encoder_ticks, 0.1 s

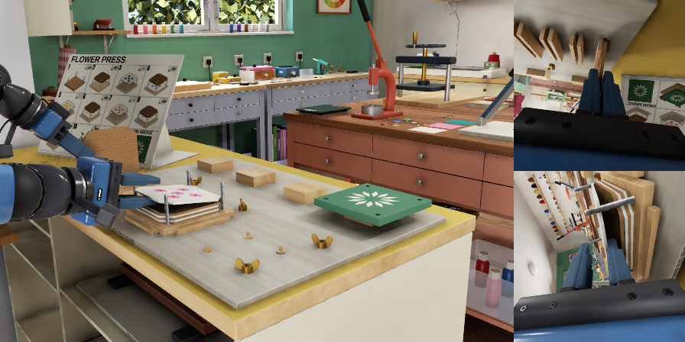R joints -48 -17 95 -84 -37 4, 452 -2 918, 96 17 -22, -23 0 -97, 24. L joints 14 -22 121 12 -56 -17, 452 268 933, 71 0 -70, 0 100 0, 7. Torso joints 762. Base. Camera 78 -758 1163, 60 76 -25, 78 -63 -2
1500,1860,3128,1096,1624,2097,24,2207,1801,3425,2188,1414,1854,7,762,0,0,2048

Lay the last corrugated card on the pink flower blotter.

1484,1851,3134,1093,1609,2105,24,2206,1802,3441,2184,1399,1859,0,762,0,0,2048
